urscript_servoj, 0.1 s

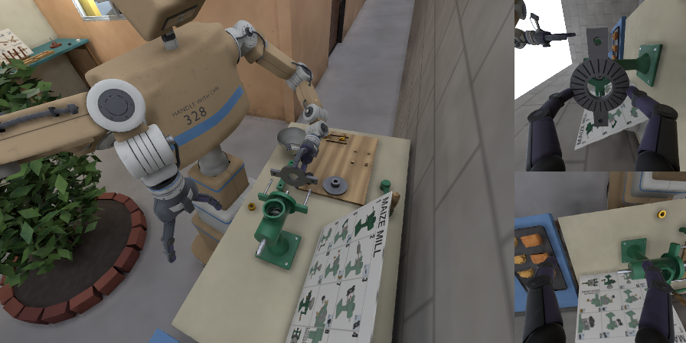R joints 134 47 -114 121 -84 29 69, 329 -319 299, 0 0 -100, 0 100 0, 126, tips 0 -74 146, 0 74 147. L joints 34 39 -67 90 -13 33 38, 381 35 162, 17 -99 0, 1 0 -100, 80, tips 0 48 146, 0 -49 146. Torso joints 511. Base. Camera 656 -426 754, -48 50 -72, 81 58 -14
servoj([2.3396, 0.8290, -1.9886, 2.1099, -1.4602, 0.4980, 1.2030]) # right
rq_move(0) # right
set_thumb([0.000, -0.074, 0.146]) # right
set_index([0.000, 0.074, 0.147]) # right
servoj([0.5887, 0.6873, -1.1639, 1.5786, -0.2329, 0.5769, 0.6666]) # left
rq_move(93) # left
set_thumb([0.000, 0.048, 0.146]) # left
set_index([0.000, -0.049, 0.146]) # left
set_torso([0.511])
set_base([0.000, 0.000, 0.0000])

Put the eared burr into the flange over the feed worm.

servoj([0.5921, 0.6560, -1.1671, 1.5711, -0.2316, 0.5542, 0.6636]) # left
rq_move(123) # left
set_thumb([0.000, 0.005, 0.135]) # left
set_index([0.000, 0.014, 0.123]) # left
